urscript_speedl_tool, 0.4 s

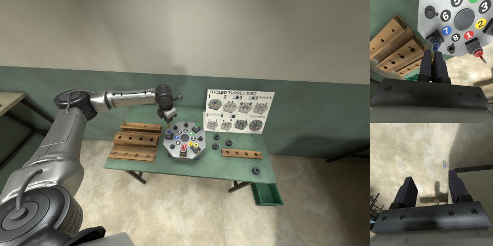R 419 366 -212, 0 100 0, 100 0 -3, 61. L -90 537 422, 0 100 1, 64 0 -77, 7. Base. Head 40 54. Camera 767, 0 80 59, 100 0 0

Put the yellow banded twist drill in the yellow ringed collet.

speedl(in_tool([0.000, 0.000, 0.000, 0.00, 0.00, 0.00]), a=5) # right
rq_move(91) # right
speedl(in_tool([0.065, 0.255, -0.020, 0.00, 0.00, 0.00]), a=5) # left
rq_move(255) # left
set_base([0.000, 0.000, 0.000])
set_head([0.00, 0.00])
